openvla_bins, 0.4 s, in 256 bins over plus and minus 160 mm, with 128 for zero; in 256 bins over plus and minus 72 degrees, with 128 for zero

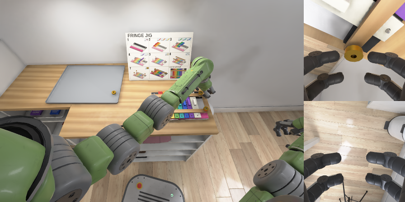R 563 166 546, 0 60 80, -20 -79 59, 34, tips 18 -25 130, 18 24 130, -18 24 130, -18 -25 131. L 313 -61 792, 36 36 86, -53 -68 51, 38, tips 18 26 131, 18 -29 131, -18 -24 130, -18 24 130. Base. Camera 657, 0 -59 -81

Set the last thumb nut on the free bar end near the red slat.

128 128 128 128 128 128 68 128 128 128 128 128 128 128 128 128 128 128 128 107 113 109 127 121 120 70 128 128 128 128 129 128 128 128 128 128 128 128 128 128 128
